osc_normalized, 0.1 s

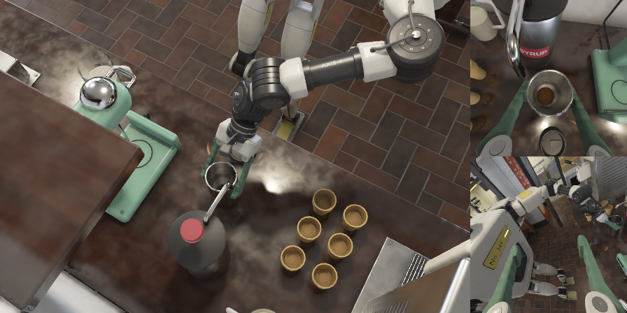R 388 -119 533, -24 87 -42, 94 10 -34, 124. L 687 227 130, 58 -6 -81, -10 -99 0, 78. Camera 971 507 1189, -31 -25 -92, -51 86 -6

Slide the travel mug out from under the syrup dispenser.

[0.000, 0.000, 0.000, 0.000, 0.000, 0.000, -1.00, -0.028, -0.048, -0.005, 0.000, 0.000, -0.023, -0.03]
